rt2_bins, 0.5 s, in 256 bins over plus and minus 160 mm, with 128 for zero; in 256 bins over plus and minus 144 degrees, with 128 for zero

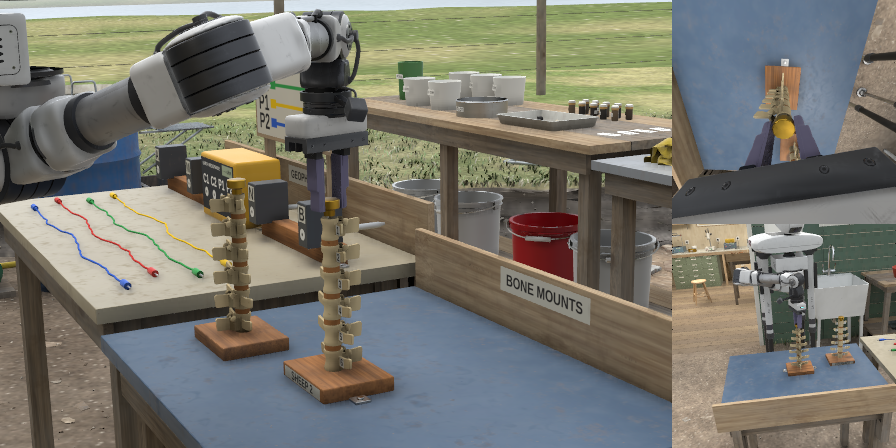R 641 -78 265, 0 0 -100, -99 -17 0, 28. Base. Camera -126 -1349 546, 51 83 -21, 85 -53 -3

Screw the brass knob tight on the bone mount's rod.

0 128 128 128 128 128 72 254 128 128 128
